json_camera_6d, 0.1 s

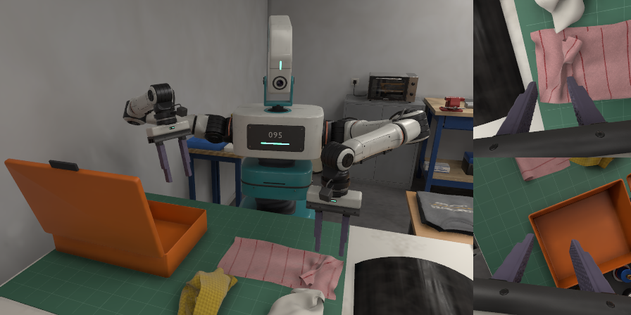R -184 57 1089, 19 97 15, -76 24 -61, 60. L 247 240 912, 2 94 34, -93 -10 35, 50. Base. Camera 629, -1 -94 -34
{"right": {"position": [-0.184, 0.057, 1.089], "rotation": [0.623, 0.000, -0.782, -0.760, 0.239, -0.605], "gripper": 0.060}, "left": {"position": [0.247, 0.240, 0.912], "rotation": [-0.361, 0.327, -0.874, -0.932, -0.105, 0.346], "gripper": 0.050}, "base": [0.000, 0.000, 0.000]}

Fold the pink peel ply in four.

{"right": {"position": [-0.184, 0.057, 1.089], "rotation": [0.623, 0.000, -0.782, -0.760, 0.239, -0.605], "gripper": 0.060}, "left": {"position": [0.247, 0.237, 0.911], "rotation": [-0.361, 0.329, -0.873, -0.932, -0.104, 0.346], "gripper": 0.050}, "base": [0.000, 0.000, 0.000]}
